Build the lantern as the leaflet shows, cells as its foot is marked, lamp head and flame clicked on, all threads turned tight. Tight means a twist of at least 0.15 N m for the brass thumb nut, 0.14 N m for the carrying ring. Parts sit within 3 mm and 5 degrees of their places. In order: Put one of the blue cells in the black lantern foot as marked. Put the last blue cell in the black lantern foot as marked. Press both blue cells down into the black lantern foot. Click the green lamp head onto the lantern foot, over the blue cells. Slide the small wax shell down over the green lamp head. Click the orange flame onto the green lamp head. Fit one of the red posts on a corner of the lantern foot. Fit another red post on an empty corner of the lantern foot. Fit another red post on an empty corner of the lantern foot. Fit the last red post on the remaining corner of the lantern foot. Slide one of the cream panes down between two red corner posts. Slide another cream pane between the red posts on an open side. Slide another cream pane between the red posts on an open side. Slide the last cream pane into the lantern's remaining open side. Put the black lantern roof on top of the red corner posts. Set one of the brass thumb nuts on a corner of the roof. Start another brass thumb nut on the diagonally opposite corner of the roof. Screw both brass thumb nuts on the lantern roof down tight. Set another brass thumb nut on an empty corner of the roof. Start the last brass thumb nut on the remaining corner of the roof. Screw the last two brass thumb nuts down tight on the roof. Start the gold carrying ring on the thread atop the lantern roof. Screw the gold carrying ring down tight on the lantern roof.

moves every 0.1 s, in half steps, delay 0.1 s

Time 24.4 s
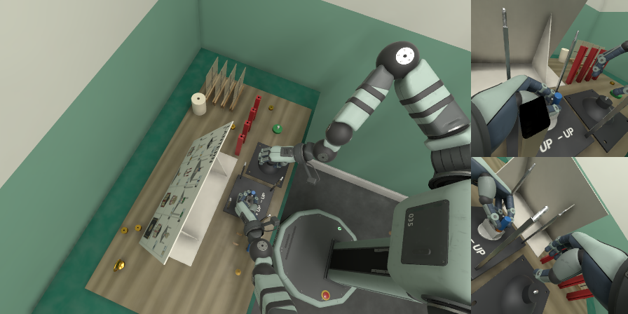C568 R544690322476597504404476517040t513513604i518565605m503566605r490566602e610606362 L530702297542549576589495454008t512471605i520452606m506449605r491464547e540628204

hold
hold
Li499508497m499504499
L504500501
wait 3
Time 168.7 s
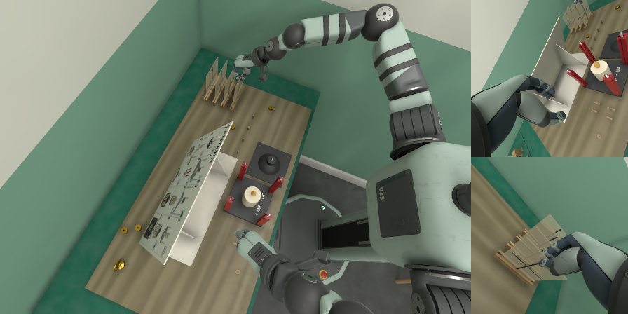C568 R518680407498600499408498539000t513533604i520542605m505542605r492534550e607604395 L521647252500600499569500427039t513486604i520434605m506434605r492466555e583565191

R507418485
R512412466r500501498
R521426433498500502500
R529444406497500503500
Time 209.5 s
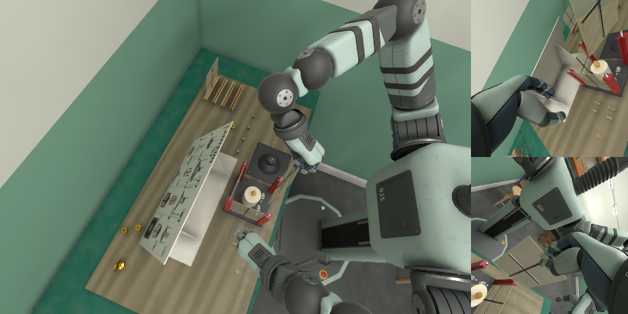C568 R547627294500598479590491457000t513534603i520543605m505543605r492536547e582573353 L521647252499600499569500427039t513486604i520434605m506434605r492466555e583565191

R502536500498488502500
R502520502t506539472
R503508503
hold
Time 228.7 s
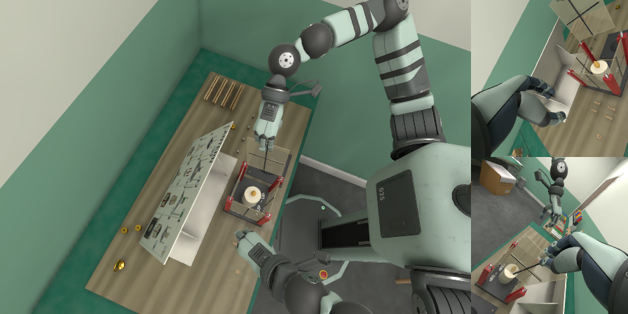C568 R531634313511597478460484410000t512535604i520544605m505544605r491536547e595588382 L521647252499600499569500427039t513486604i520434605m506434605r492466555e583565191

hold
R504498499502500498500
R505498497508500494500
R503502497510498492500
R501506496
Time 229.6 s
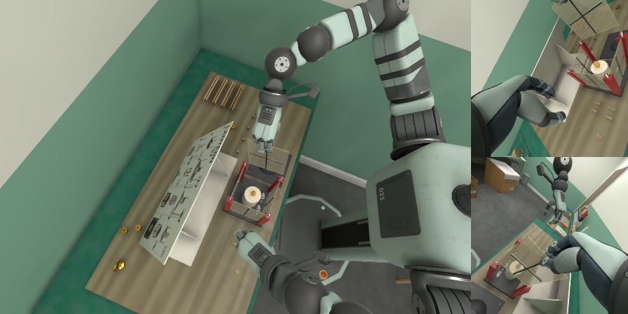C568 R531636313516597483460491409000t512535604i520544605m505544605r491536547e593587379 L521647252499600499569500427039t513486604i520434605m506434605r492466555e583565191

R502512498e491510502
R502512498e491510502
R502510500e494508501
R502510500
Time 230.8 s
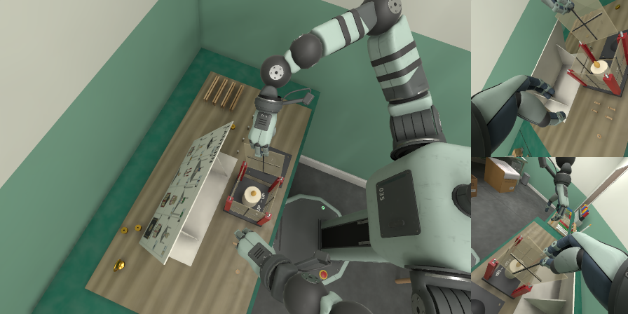C568 R530641312516597483460491409000t512535604i520544605m505544605r491536547e590589379 L521647252499600499569500427039t513486604i520434605m506434605r492466555e583565191

R506500493503500507500
R511504496504500511500
R513504499504500511500
R513504499504500509500
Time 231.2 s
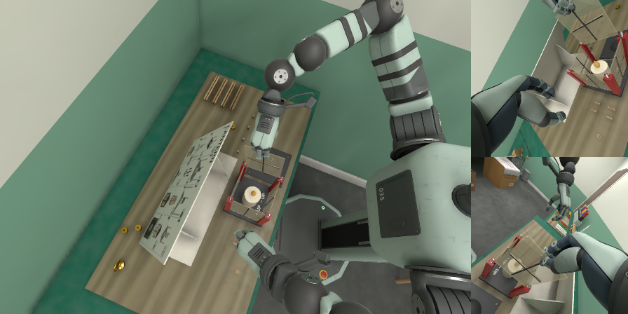C568 R531642311510598486460491409000t512535604i520544605m505544605r491536547e592588380 L521647252499600499569500427039t513486604i520434605m506434605r492466555e583565191

hold
hold
hold
hold
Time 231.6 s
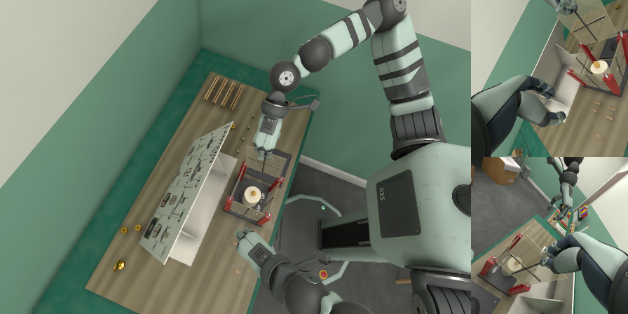C568 R531642311508599487460491409000t512535604i520544605m505544605r491536547e592588380 L521647252499600499569500427039t513486604i520434605m506434605r492466555e583565191

hold
R504498499
R506500501497500503500
R507500504497500505500
R509502504499500506500
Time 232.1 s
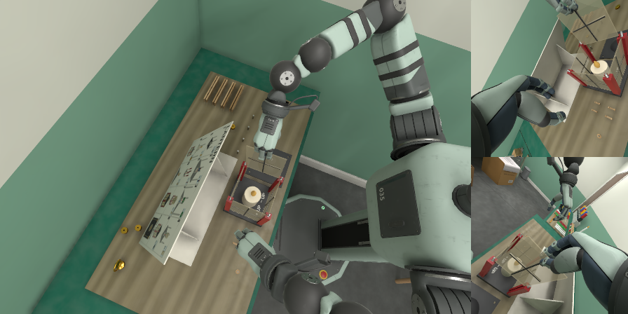C568 R532643311507599485461489409000t512535604i520544605m505544605r491536547e593589381 L521647252499600499569500427039t513486604i520434605m506434605r492466555e583565191

R510502500501500506500
R509504498501500506500
R507504497501500504500
R507506495503500505500
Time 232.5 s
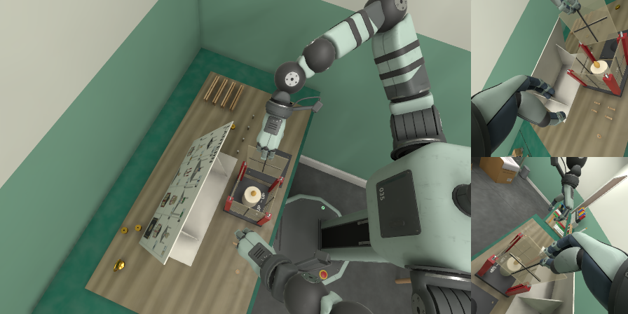C568 R533644311503599486461488409000t512535604i520544605m505544605r491536547e595589382 L521647252499600499569500427039t513486604i520434605m506434605r492466555e583565191

R507508495
R509508498503500505500
R511508498503500507500
R511506496502500509500
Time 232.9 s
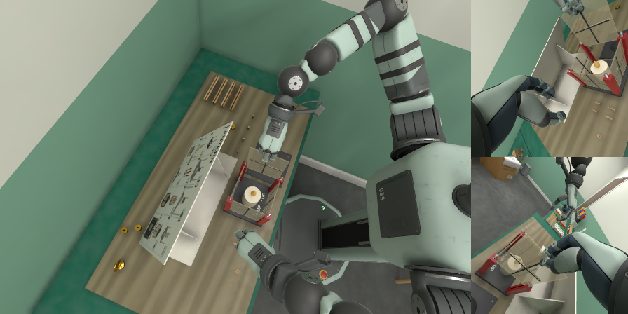C568 R534646310499599488461489408000t512535604i520544605m505544605r491536547e596590383 L521647252499600499569500427039t513486604i520434605m506434605r492466555e583565191

R511506496503500507500
R507504497
hold
hold
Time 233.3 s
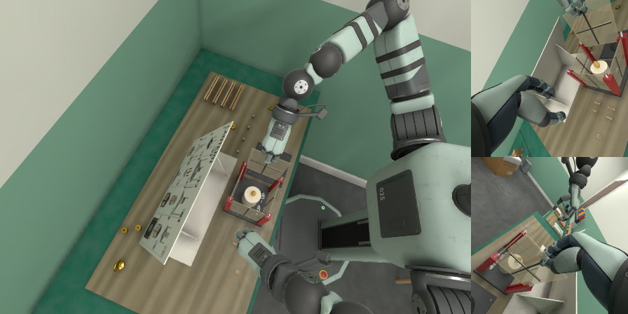C568 R535647310496599489462488408000t512535604i520544605m505544605r491536547e597590384 L521647252499600499569500427039t513486604i520434605m506434605r492466555e583565191

hold
R504512499500500502500
R507528497501500504500
R507548497
R505558497
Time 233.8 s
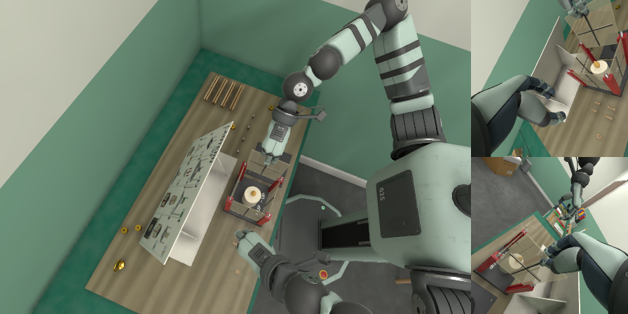C568 R536651310495599489462488408000t512535604i520544605m505544605r491536547e596592384 L521647252499600499569500427039t513486604i520434605m506434605r492466555e583565191

R502566498
R502568498e477534503
R502570500
R502568500
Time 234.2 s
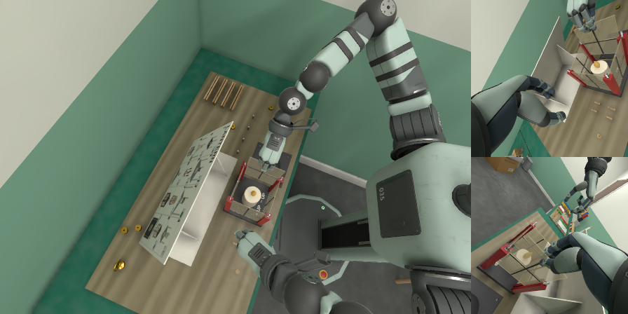C568 R536665310495599490462488408000t512535604i520544605m505544605r491536547e591598385 L521647252499600499569500427039t513486604i520434605m506434605r492466555e583565191

R502560500
R502548498
R502534498
R502522498
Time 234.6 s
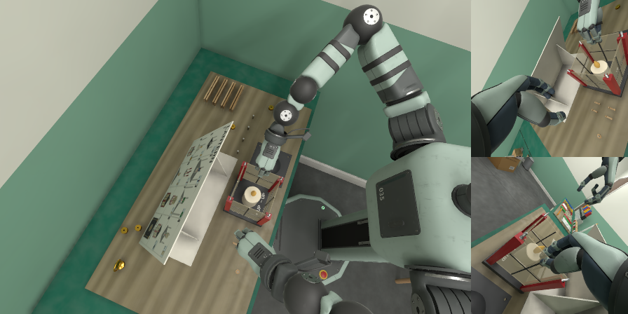C568 R536677310495599489462488408000t512535604i520544605m505544605r491536547e588602385 L521647252499600499569500427039t513486604i520434605m506434605r492466555e583565191

R502510500
hold
hold
hold
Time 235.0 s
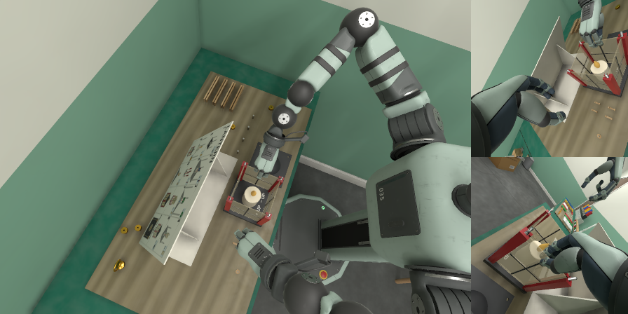C568 R536679310495599489462488408000t512535604i520544605m505544605r491536547e588603385 L521647252499600499569500427039t513486604i520434605m506434605r492466555e583565191

R502500498t503524488i497487494m499488493
Rt501500500i500499500m500499500
Rt500499500i499501500m500501500
hold
Rt500501499i499501499m500501499
Rt500500499
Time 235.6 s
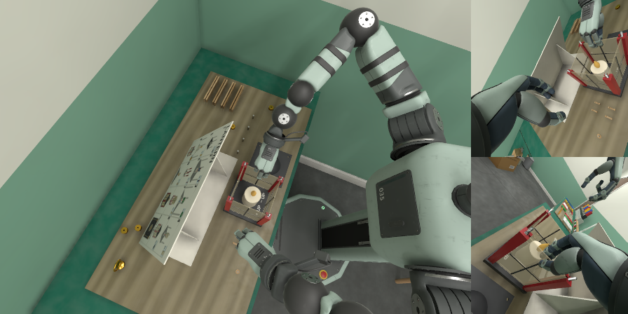C568 R536679310495599490462488408001t512533604i520546606m505546605r491536547e587603385 L521647252499600499569500427039t513486604i520434605m506434605r492466555e583565191

Rt500496500i500505500m500505500
Rt500491500i500509500m500509500r500499504
Rt501488500i500512500m500511500
Rt501489500i500510500m500510500r500499504
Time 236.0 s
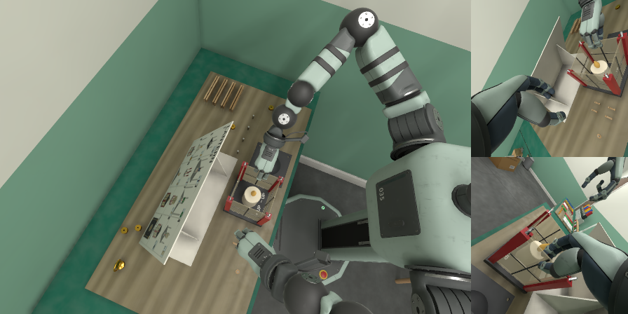C568 R536679310495599490462488408016t512525604i520554605m505554605r491535550e587603385 L521647252499600499569500427039t513486604i520434605m506434605r492466555e583565191

Rt500494500m500506500r501499504
Rr501499504
R502494500t500498500
R502482500t500495500i500504500m500504500
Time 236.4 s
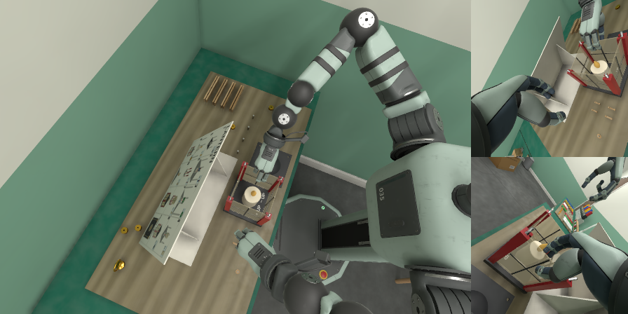C568 R536679310495599490462488408028t512519604i520560605m505560605r492534554e588603385 L521647252499600499569500427039t513486604i520434605m506434605r492466555e583565191

R502466498t500492500i500508500m500507500r500500501
R502448498t500490500i500510500m500510500
R511442513502500498500t500491500i500508500m500508500
R528450539505500497500m500505500
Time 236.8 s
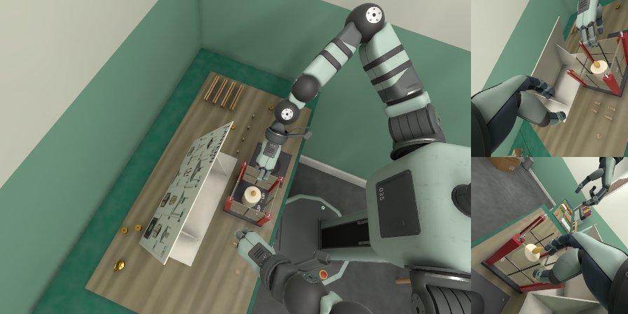C568 R536670311495599490462489408047t512510604i520569605m505569605r492534555e591598385 L521647252499600499569500427039t513486604i520434605m506434605r492466555e583565191

R542482561509500496500e554504533
R546528568509498496500
R543570563509498496500
R536594551507498495500
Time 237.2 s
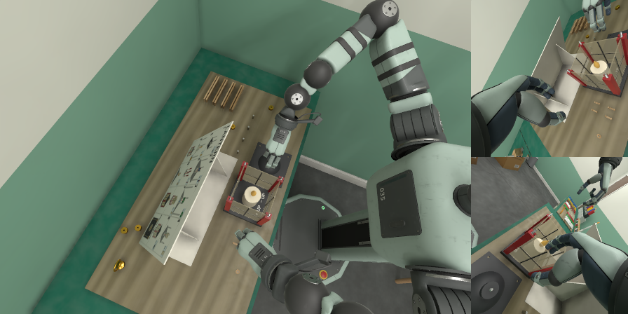C568 R545674324498600496462495408052t512507604i520571605m505571605r492534555e602602392 L521647252499600499569500427039t513486604i520434605m506434605r492466555e583565191

R528596539507498497500
R524588532
R519576525504500499500
R513562515
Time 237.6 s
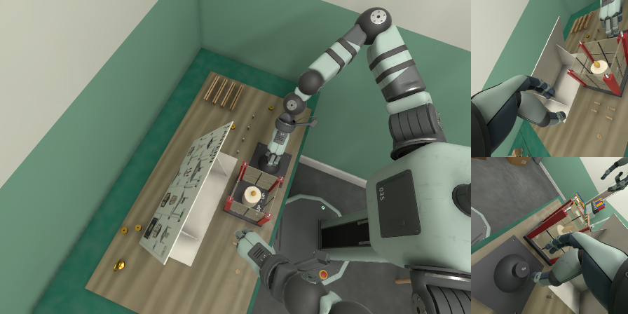C568 R550693331499600499463499407052t512507604i520571605m505571605r492534555e602610394 L521647252499600499569500427039t513486604i520434605m506434605r492466555e583565191

R505544505
R502526500
R500512498
R502504498
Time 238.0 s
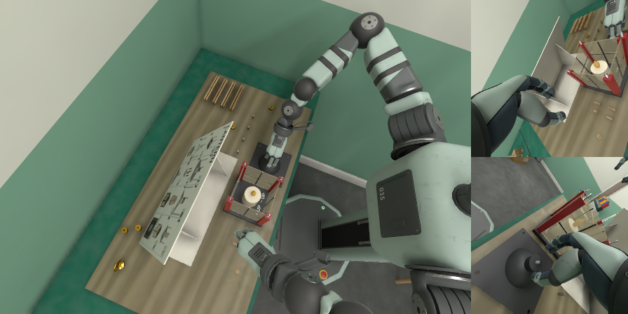C568 R550699332500600500463499407052t512507604i520571605m505571605r492534555e600612394 L521647252499600499569500427039t513486604i520434605m506434605r492466555e583565191

hold
hold
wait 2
R502510498t500505500i500497500m500497500
R502520498t500507500i500495500m500495500
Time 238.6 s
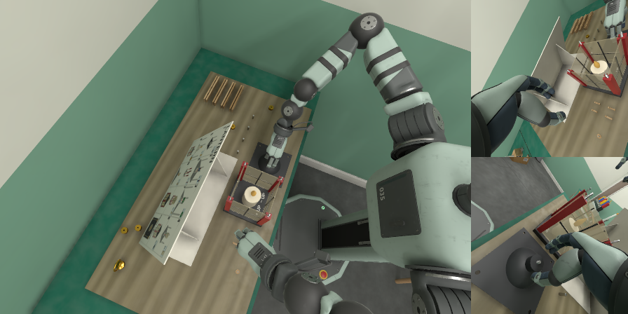C568 R551700332500600499463499407052t512507604i520571605m505571605r492534555e600613394 L521647252499600499569500427039t513486604i520434605m506434605r492466555e583565191

R502526500
R502526500t500505500i500495500m500495500
R502522498t500504500i500495500m500495500
R502516498t500504500i500495500m500495500
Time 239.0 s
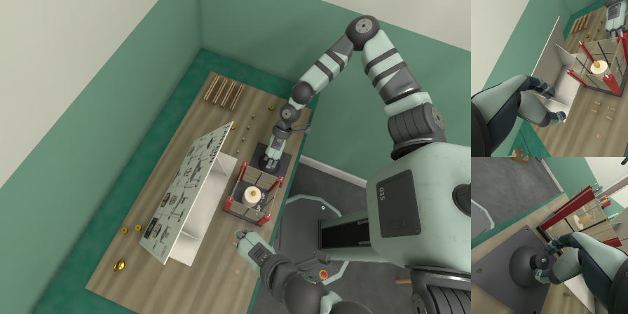C568 R551705332500600500463500407039t513514604i520565605m505565605r492534555e597615393 L521647252499600499569500427039t513486604i520434605m506434605r492466555e583565191

Rt500504500i500495500m500495500
Ri500495500m500495500
Rt500503500i500495500m500495500
Rt500498500i500497500m499500500
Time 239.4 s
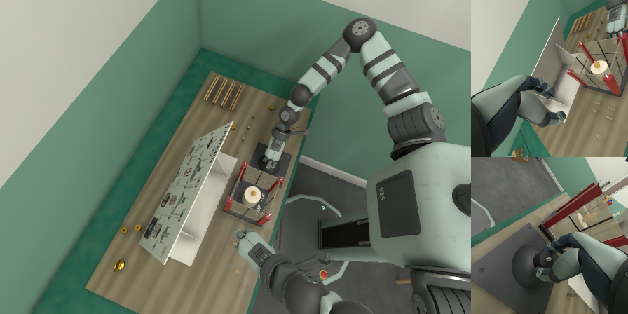C568 R551707332500600500463499407030t513517604i520559606m505559605r492534555e597615393 L521647252499600499569500427039t513486604i520434605m506434605r492466555e583565191

Rt500504499i500499499m500499499
Rt501509499i500498499m500497499r500500498
Rt501511498i500497499m500496499
Rt501507499m500497499r500500497
Rt500507499m500496499
Rr500500498
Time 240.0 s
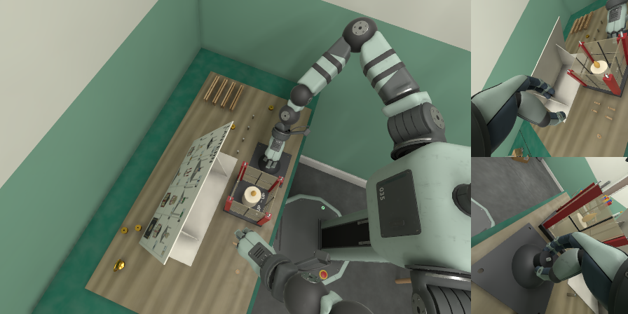C568 R551707332500600500463499407028t513518604i520559605m505559605r492534552e597615393 L521647252499600499569500427039t513486604i520434605m506434605r492466555e583565191

Rr500500498
R500486498
R502470498r500500498
R502448498e523484507
R502428498r500500498e527478506
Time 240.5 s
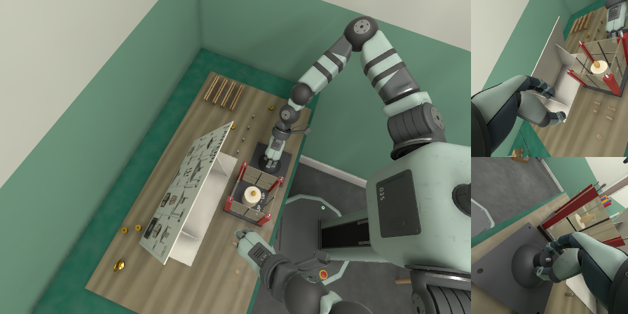C568 R551703332500600500463499407028t513518604i520559605m505559605r492534550e600613394 L521647252500600499569500427039t513486604i520434605m506434605r492466555e583565191

R502406498t501509499i499496500m500495499r500501498e534468505
R500388498t501510498i499495499e536462504
R502378498t501511498m500494498
R501372496r499501499
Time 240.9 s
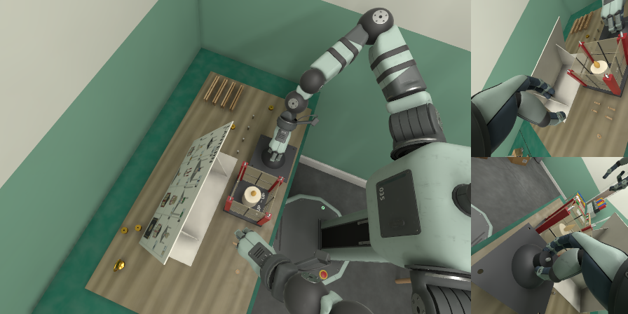C568 R551683332499600499463499407028t513518604i520558605m505559605r492535548e608606395 L521647252499600499569500427039t513486604i520434605m506434605r492466555e583565191

R498372491
R491380477
R471416444
R452454411
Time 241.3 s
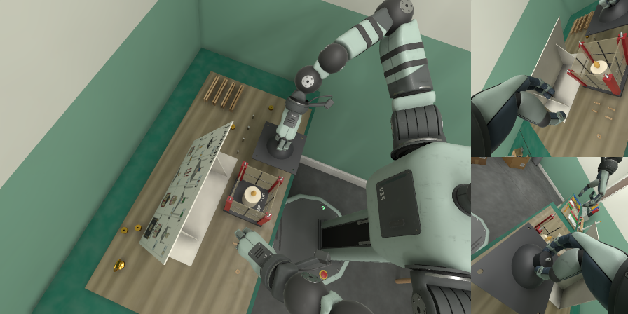C568 R549658329499600499463499407028t513518604i520558605m505559605r491536547e608595392 L521647252499600499569500427039t513486604i520434605m506434605r492466555e583565191

R438484392e400454433
R437496388e398470426
R445502396
R454502412
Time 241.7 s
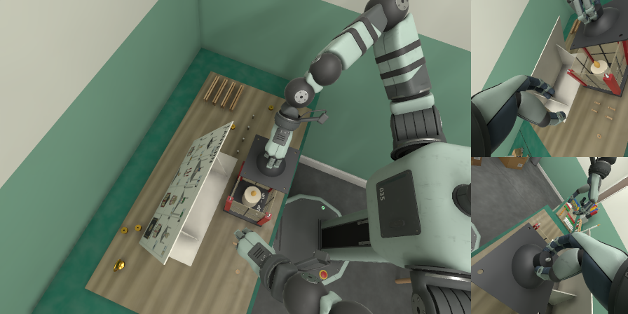C568 R536655307500600500463500407028t513518604i520558605m505559605r491536547e589587377 L520647252500600499569500427039t513486604i520434605m506434605r492466555e583565191

R467508435
R477514456
R490518479
R497514495
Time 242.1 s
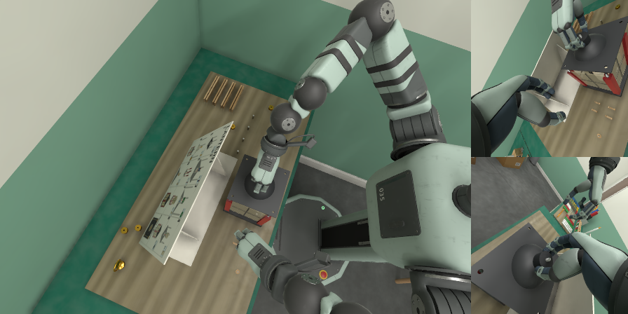C568 R530657295500600500463500407028t513518604i520558605m505559605r491536547e580587368 L521647252499600499569500427039t513486604i520434605m506434605r492466555e583565191

hold
hold
hold
hold
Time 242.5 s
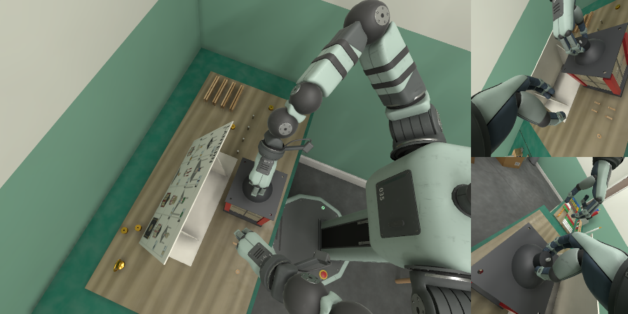C568 R529659295500600500463500407028t513518604i520558605m505559605r491536547e580588368 L521647252499600499569500427039t513486604i520434605m506434605r492466555e583565191

hold
R503500503500502500500
R503502503502504500500
R503502503
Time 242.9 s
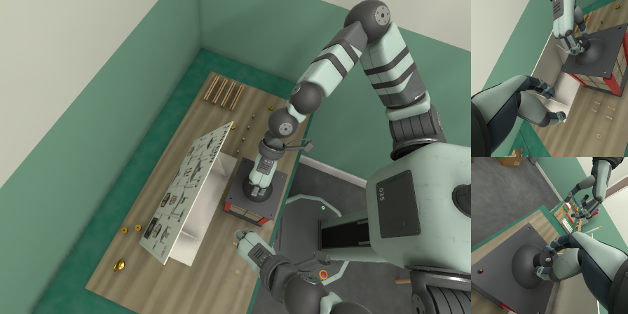C568 R529659295500600500462500408028t513518604i520558605m505559605r491536547e580588369 L521647252499600499569500427039t513486604i520434605m506434605r492466555e583565191

hold
hold
hold
hold
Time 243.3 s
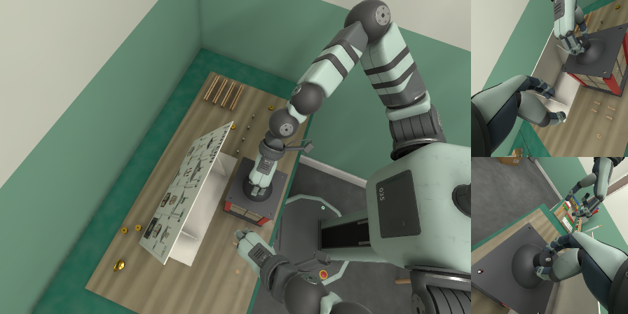C568 R529660295499600501461500408028t513518604i520558605m505559605r491536547e580587368 L521647252499600499569500427039t513486604i520434605m506434605r492466555e583565191

hold
R504502499
R504504499
R504504501
R502504500
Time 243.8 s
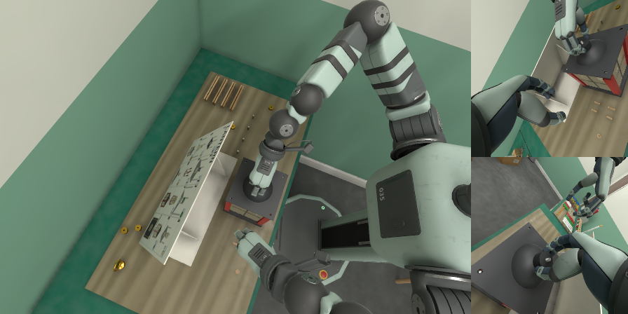C568 R530660295499600501461500408028t513518604i520558605m505559605r491536547e580588368 L521647252499600499569500427039t513486604i520434605m506434605r492466555e583565191

R502504500
R502506498
R502508498
R502510500
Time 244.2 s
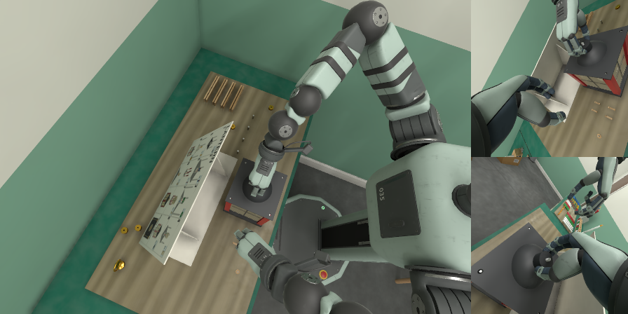C568 R530662295499600501461500408028t513518604i520558605m505559605r491536547e579589368 L521647252499600499569500427039t513486604i520434605m506434605r492466555e583565191

R502508500
R502508500
R504508499
R504508499
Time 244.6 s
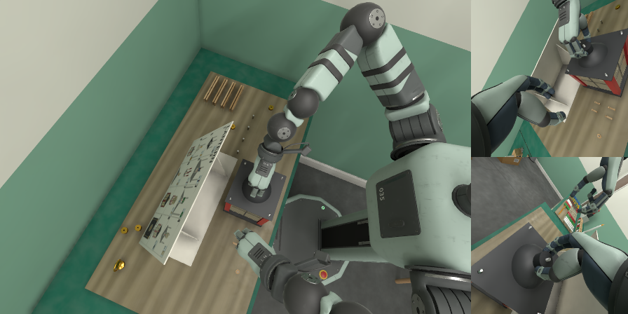C568 R530665295500600501461500408028t513518604i520558605m505559605r491536547e578590368 L521647252499600499569500427039t513486604i520434605m506434605r492466555e583565191

R502504500
hold
R502500500
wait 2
R502502500t500506499i500498500m500497499
Rt499500500i500500501m500499500
Rt500499500i500501500m500501500
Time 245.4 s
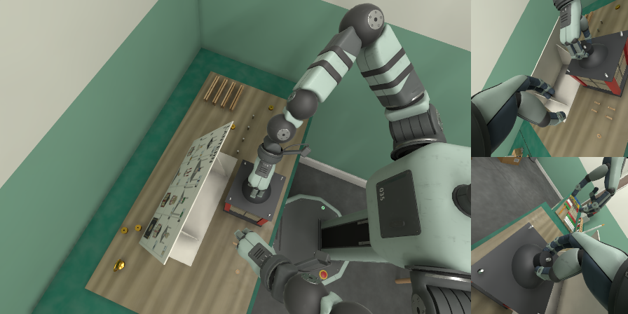C568 R530665295499600501461500408030t513517605i520559606m505559605r491536547e578590368 L521647252499600499569500427039t513486604i520434605m506434605r492466555e583565191

hold
Rt500499500i500501499m500501500
Ri500502500m500502500
Rt500495500i500505500m500506500
Rt500492500i500509500m500509500r500499504
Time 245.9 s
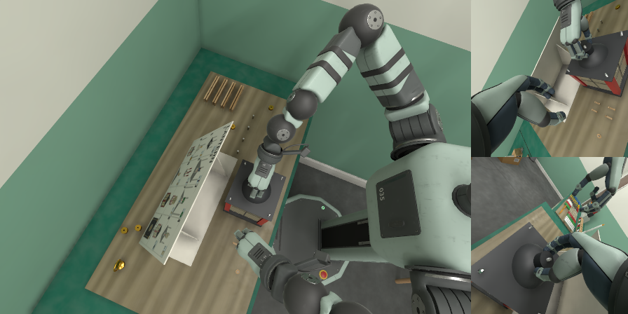C568 R530666295499600501461500408034t513515605i520561605m505562605r491536547e578590368 L521647252499600499569500427039t513486604i520434605m506434605r492466555e583565191

Rt500491500i500510500m500510500r501498505
Rt500495500r501498506
R502498500r500499504
Rr500500503
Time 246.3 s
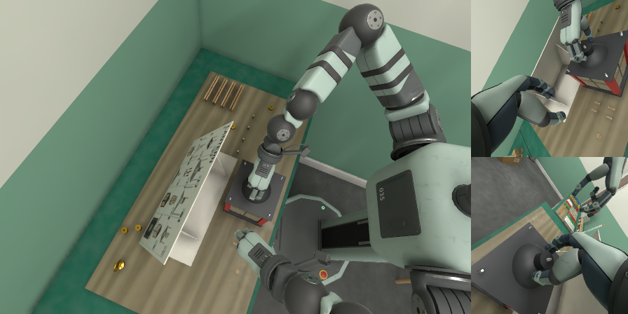C568 R530666295499600501461500408051t513507605i520571605m506572605r492534553e578590368 L521647252499600499569500427039t513486604i520434605m506434605r492466555e583565191

Rr500500502
hold
R502490500
R502480500
R502462500
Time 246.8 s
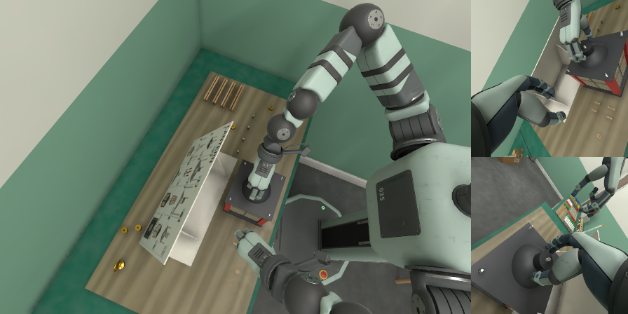C568 R529664295499600501461500408052t513507605i520571605m506572605r492534555e578589368 L521647252499600499569500427039t513486604i520434605m506434605r492466555e583565191

R504444499
R504440499
R502452498e512488503
R502470500
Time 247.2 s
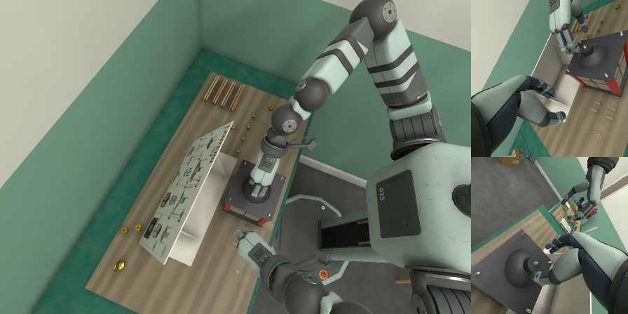C568 R530653295499600501461500408052t513507605i520571605m506572605r492534555e582585368 L521647252499600499569500427039t513486604i520434605m506434605r492466555e583565191

hold
hold
hold
hold
B498497505
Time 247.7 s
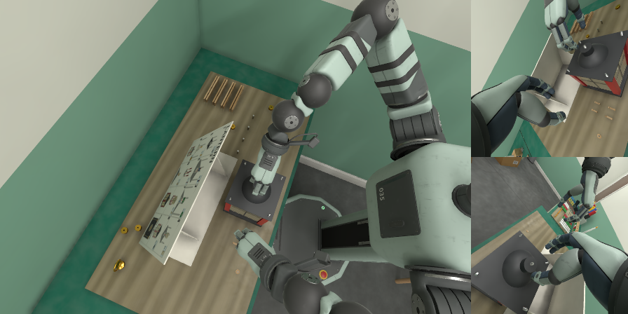C568 R530652295499600501461500408052t513507605i520571605m506572605r492534555e582585368 L521647252500600499569500427039t513486604i520434605m506434605r492466555e583565191

B494490517
B490481531
B488479536
B491484527
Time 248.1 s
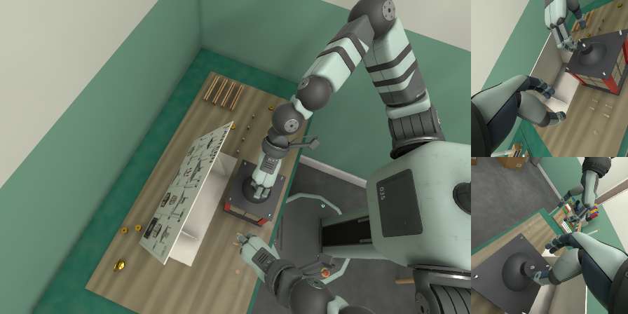C568 R532652293500600501467501406052t513507605i520571605m506572605r492534555e580585370 L525648249500600499573500432039t513486604i520434605m506434605r492466555e594565193

hold
hold
hold
R497500493500500500500
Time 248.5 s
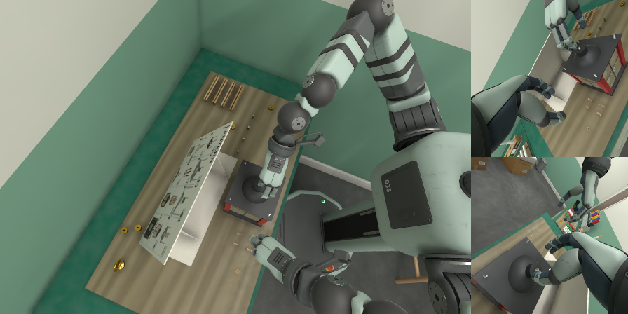C568 R533652293499600500470500405052t513507605i520571605m506572605r492534555e579585370 L528647249500600499575500434039t513486604i520434605m506434605r492466555e596565194

hold
hold
R507498504
hold
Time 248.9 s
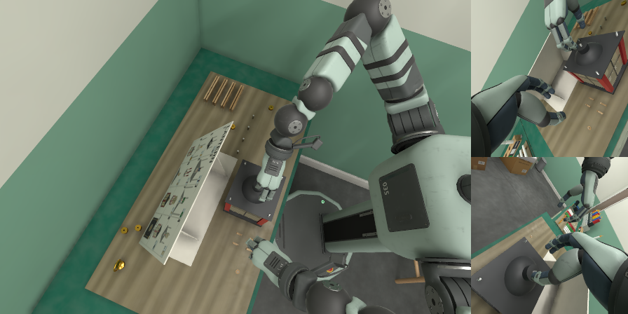C568 R533651292499600500470500405052t513507605i520571605m506572605r492534555e579585370 L529647249499600499575500434039t513486604i520434605m506434605r492466555e596565194

hold
hold
R500504516500502500500t500501500i500498500m500499500
R498510536t500505500i500495500m500495500
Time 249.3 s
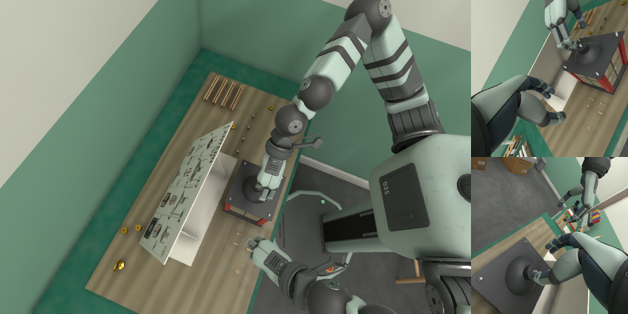C568 R533652292499600500470500405052t513507605i520571605m506572605r492534555e579585371 L528647248500600499575500434039t513486604i520434605m506434605r492466555e596565194

R495518560500504500500i500495500
R491524576500506500500t500505500i500496500m500495500
R487532595500508500500m500498500
R484536607500508500500t499500500
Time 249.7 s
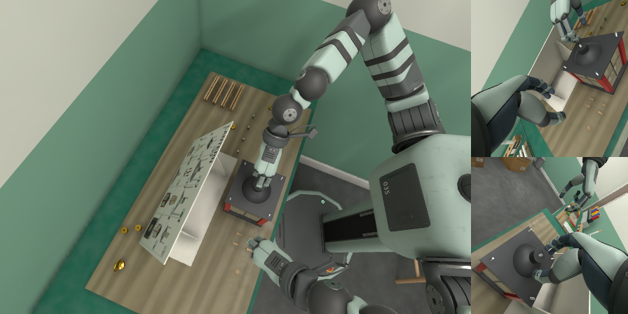C568 R531656306499600500466500406042t513512605i520566605m505567605r492534555e584589380 L528647249500600499575500434039t513486604i520434605m506434605r492466555e596565194

R485538613500510500500t500501500i500499500m500499500
R484538615500510500500e532540548
R483538615500510500500
R483542613500510500500
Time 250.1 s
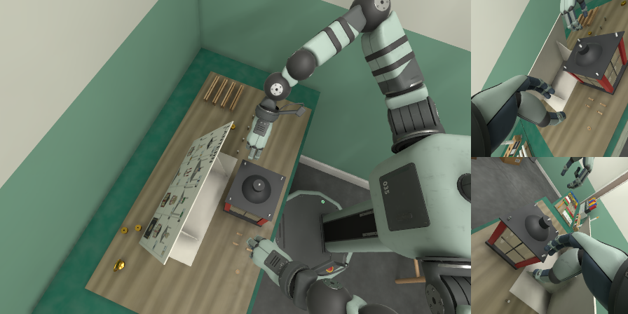C568 R528665329500600499460499408040t513513605i520565605m505566605r492534555e591597391 L528647249500600499575500434039t513486604i520434605m506434605r492466555e596565194

R479544610502510500500
R478548608502512500500
R470558598500514500500
R464572588500516500500i500501500
